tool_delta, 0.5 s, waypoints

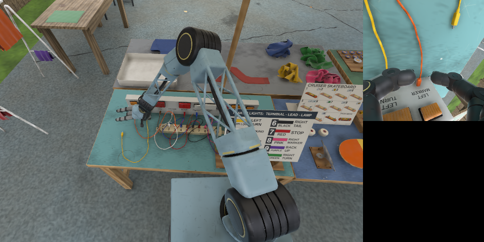R -304 969 660, -44 87 22, -90 -42 -13, 23, tips 0 -25 158, 30 125 157, 0 22 160, -30 125 157. Base. Head -2 57. Camera 1913, 0 84 55, 100 0 0

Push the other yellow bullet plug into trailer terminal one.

R606611527538494479499t500500500i500499500m500500500r500501499 B500500500 E500500
